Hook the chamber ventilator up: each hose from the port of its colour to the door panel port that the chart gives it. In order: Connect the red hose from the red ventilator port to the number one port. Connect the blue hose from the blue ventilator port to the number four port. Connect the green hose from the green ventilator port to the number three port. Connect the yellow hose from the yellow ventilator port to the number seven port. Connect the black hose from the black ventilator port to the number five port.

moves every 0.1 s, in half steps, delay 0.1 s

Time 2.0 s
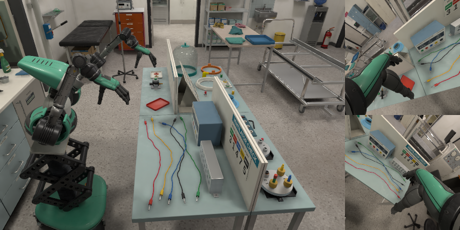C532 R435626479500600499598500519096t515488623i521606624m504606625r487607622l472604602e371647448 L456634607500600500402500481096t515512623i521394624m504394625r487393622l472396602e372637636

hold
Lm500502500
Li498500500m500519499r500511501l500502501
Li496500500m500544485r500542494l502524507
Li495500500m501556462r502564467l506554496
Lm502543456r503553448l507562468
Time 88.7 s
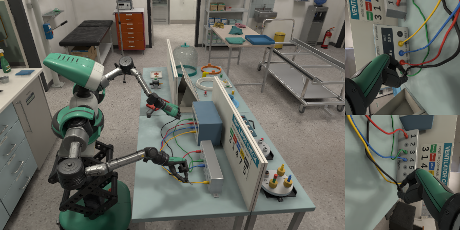C532 R515717454551574456564501577002t515535624i517559625m507545562r490543556l478542551e402673416 L508714581545573552425499566001t515464624i516439626m507456566r491460559l479460553e422646637

R524500560500440500500t503520492 L521502384498558501500t503476490i504524490l500499499e524502462
R526508556501440502500t503521492i503478491 L522502386496558502500m500499498r499499499l500499499e528502451
R530516550503442501500 L524510391496556502500e529502444
R531524534503448501500 L532522414498552501500t504476490r499499499l500499499e525504446
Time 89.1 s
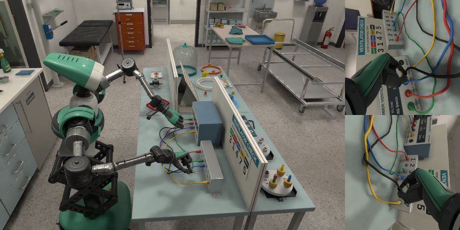C532 R520717465563574477532501595002t514536623i516559625m507545562r490543556l478542551e408671418 L512714559559574532454498589001t515463624i515440626m507456564r490459557l479459552e427645629

R528528518503452501500 L535532439498546501500e525514451
R522526509502460499500 L531534463498536501500e524526467
R516514506502472499500e534498515 L527526483497526499500e517546494
R506506504502484499500t503518494i503483494 L516516497497516499500e510544511
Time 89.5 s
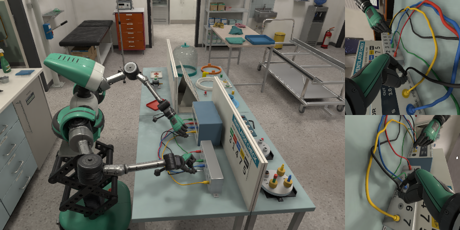C532 R527723471567575502497500600002t514536624i516559625m507545562r490543556l478542551e419671422 L520721543566575510487499599001t515463624i516440626m507455563r490458556l478458551e433648618

Rt502510497i501490497 L505506502e504526509
Rt502509497i501491497 L498502501499502498500t504479492i504521492r500499500e500506504
R500500500 Lt503483494i503518494
Lt502489496i501512496m500500499r500499499
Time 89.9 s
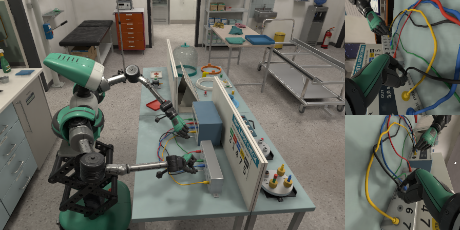C532 R527723472567574506492499600002t515535624i516560625m507545562r490543556l478542551e421671423 L521722543567574505492500600001t515463624i517440626m507455563r490458556l478458551e434654620

hold
R498498501
Lt503488496i501511496
hold
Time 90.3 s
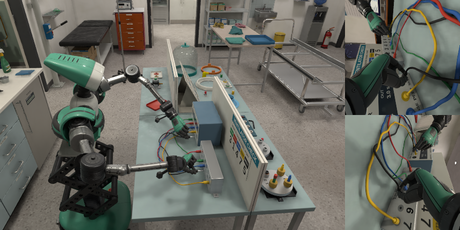C532 R528724472567574506492499600002t515535624i516560625m507545562r490543556l478542551e421671423 L521722543567574505492500600002t515464624i516440626m507455562r490457555l478458551e434654620

hold
R508500498499498503500 L507502501500492500500e500494491
R516500497 L515502504502486499500e504498485
R519500498 L517500503502488499500e504504489
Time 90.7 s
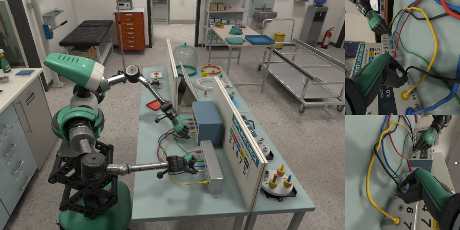C532 R529723471566575506491500600002t515535624i516560625m507545562r490543556l478542551e422671423 L522722543567574508488500599002t516464624i515440626m507455562r490457555l478458551e434653619

R515502499499500503500 L515502504500494500500e505512496
R514498502 L514498502e506520499
R512496501 L512500501e504518500
L507500501e501510502
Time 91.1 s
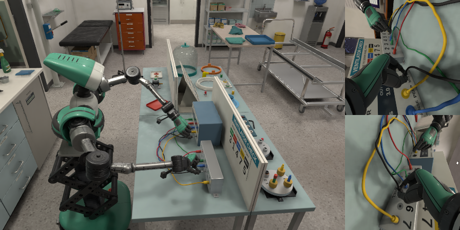C532 R532724471565576506491500600002t515535624i516560625m507545562r490543556l478542551e426670425 L525722544566574511484500599002t516464624i515440626m507455562r490457555l478458551e435655618

Le504508498
hold
hold
R500500500
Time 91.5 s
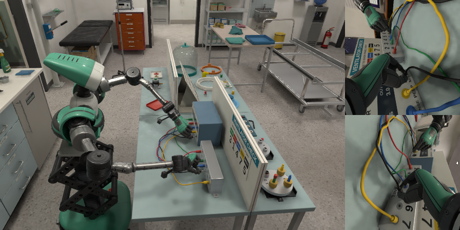C532 R532723471565576506491500600002t515535624i516560625m507545562r490543556l478542551e426670426 L526722544566574511484500599002t516464624i515440626m507455562r490457555l478458551e435657618

R502500499t501511497i501489497 Lt502486496i502513496
R504500500i502489496 L503498501
R507498501 L508498503e502516504
R513498500 L515498504e504524503
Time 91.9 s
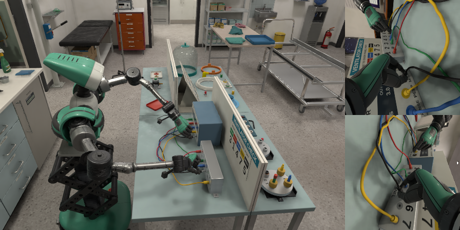C532 R533724471565576506491500600002t515535624i516560625m507545562r490543556l478542551e427670426 L526722544567574511484500599002t516464624i515439626m507455562r490457555l478458551e435657618

R518498500 L518500505t502485495i503515495e504526500
R521500501t501513496i501488496 L521498503t502482494i503518494e505522496
R522498501t501516494i502485495 L522500505t501480492i503520492e504514494
Rt501518493i503483494 Lt502477490i503523490
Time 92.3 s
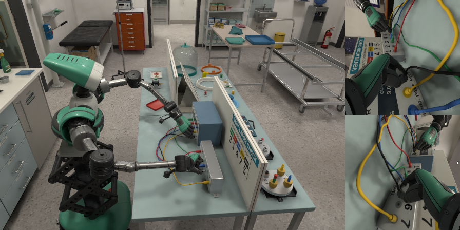C532 R536723471565576506491500600002t516535624i516559625m507545562r490543556l478542551e429670428 L530722545566574510485500599001t516464624i516440626m507455562r490457555l478458551e436662618

Rt501521492i504480492 Lt502474489i504525489
Rt501522491i504477490 Lt502472487i505527488
Rt501525489i503474488
hold
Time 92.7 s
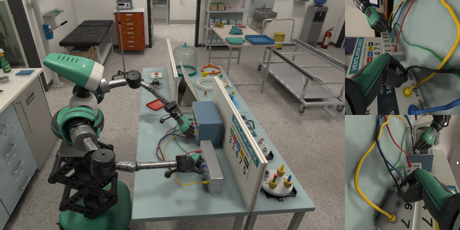C532 R536723472565576506491500600001t516536624i516560625m507545562r490543556l478542551e430671428 L530722545566574510485500599001t517463624i518440626m507455562r490457555l478458551e436663618

hold
R513500500t502529486i506470485 L515500504t504469485i505532484m500500501
R520500500t502533483i506466482 L520500506t504464481i506536480
R526500499i507466481 L526502508
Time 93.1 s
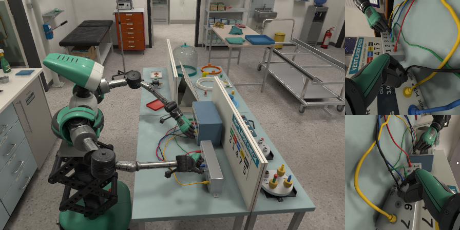C532 R537723472565576506491500600001t517537623i516560625m507545562r490543556l478542551e431671429 L530722545566574510485500599000t517463624i517440626m507455562r490457555l478458551e436663618

R530502497t502533482 L529504511t504463480i507536480
R528502498i507465480
hold
hold
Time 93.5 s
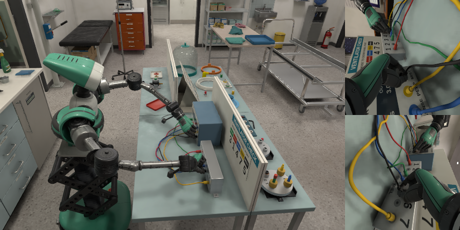C532 R539723472564576506491500600000t516538623i516560625m507545562r490543556l478542551e433671431 L533722545566574510485500599000t516463624i516440625m507455563r490457555l478458551e437666617

L512502507
hold
hold
R502500499 L502500504
R492500502 L494500501
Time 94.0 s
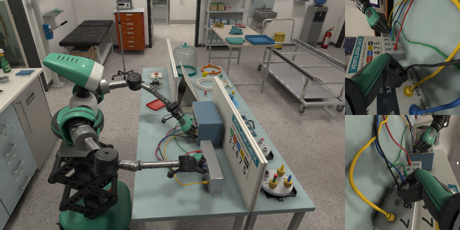C532 R539723472564576506491500600000t516538623i516560625m507545562r490543556l478542551e433671431 L533722545566574510485500599000t516463624i516440625m507455563r490457555l478458551e437666616

R492500502 L494500501
Rt502530485i506468483
Rt502527487i506471485
Rt501521491i504476489
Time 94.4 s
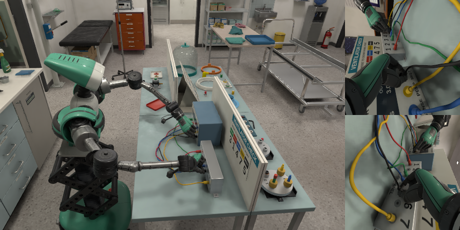C532 R539724472565576506491500600000t515537623i516560625m507545562r490543556l478542551e432671429 L532722545567574510485500599000t515463624i515440625m507455563r490457555l478458551e437664617

Rt501517493i503480492 Lt504472487i505529487
Rt500506498i500493498 Lt502490497i502510497
R496498500t500499500i499500500 L496498502t500501500i500499500
R498498501i500501500 L498498501
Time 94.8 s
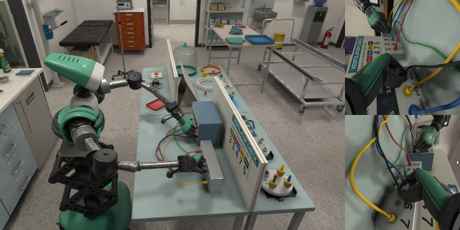C532 R539724472565576506491500600001t514536623i516560625m507545562r490543556l478542551e432671429 L532722545567574510484500599001t515463624i516439626m507455563r490457555l478458551e437664617

R498498501t501499500i500501500 L496498502t500502500i499499500
R488496499t501498500i500502500 L488496499t500502500i499499500
R479490499t501494500i500505500m500500502r500499501l500499501 L479492499t500508500i499496499m500500502r500501501l500501501
R473482499t501493500r500499502 L473484499i500495499m500499504r500503503e492466511
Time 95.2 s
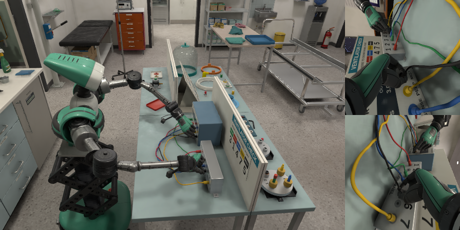C532 R538723472565576506491500600005t514534623i516562626m507545562r490543556l478542551e431671429 L531722545566574511484500599004t514465624i515436626m507455563r490457555l478458551e436663618

R470474497t500495501m500498507r500498506l501498505 L471472498i500497499m500501504r500501505l500501504
R459454493i499500500m499500506r500499504l501499504 L458452500i500501500m499501507r500501504l501503505
R448438487m499500506r500498507l501499506 L444438504i500502500r500500507l501502506
R444424480m499501504r500499505 L442424514m499499504l501501504
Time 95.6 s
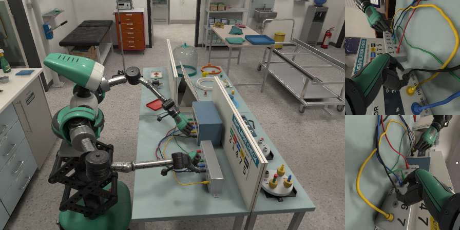C532 R531718471565576506491500600013t515528624i515567626m507544568r490541560l479540555e424670425 L525717545567574511484500599013t514472624i515432625m507456568r490459560l478460554e434655621

R449422471i500499500m500500502l500499504 L446422521m500500502r500500504l500499503
R460428470500500500500m500500502r500500502l500500502 L456428523m500500502r500500502l500500502e463456539
R468440473m500500502l500500501 L464438522e470466530
R477456480 L476456516m500500502e477478522
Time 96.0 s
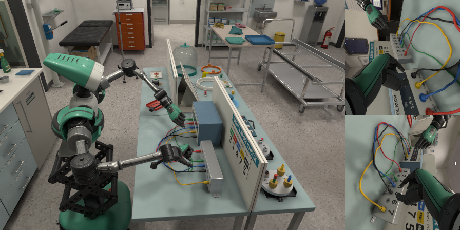C532 R522704466565576506492500600013t515528624i515566626m506544571r490540565l479539559e414669419 L515703548567573511484500599013t514472624i515433625m506456572r490460565l478461558e427645630

R487474486 L485474509e486488513
R495486494m500499501 L494486505
hold
hold
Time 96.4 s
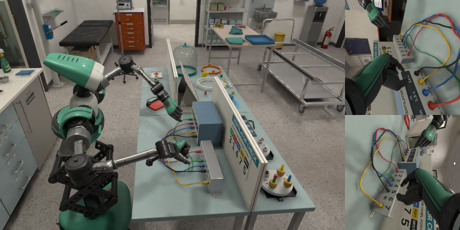C532 R518696462565576506492500600012t515528624i515566626m506544573r490540566l479539559e411669418 L510695551567574511484500599012t514472624i515433625m506456574r490460566l478461559e423642633

hold
hold
hold
hold
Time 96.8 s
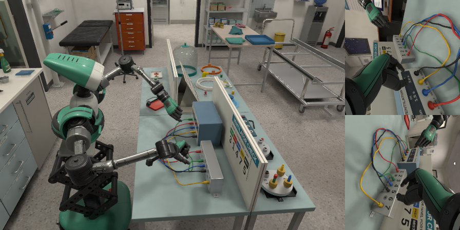C532 R518696462565576506492500600012t515528624i515566626m506543574r490540566l479539559e411669418 L510695551567574511484500599012t514472624i515433625m506456574r490460566l478461559e423642633

hold
hold
hold
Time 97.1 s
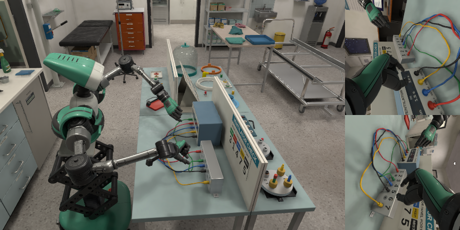C532 R518696462565576506492500600012t515528624i515566626m506543574r490540566l479539559e411669418 L510695551567574511484500599012t514472624i515433625m506456574r490460566l478461559e423642633

hold
hold
hold
hold
L500498500
done
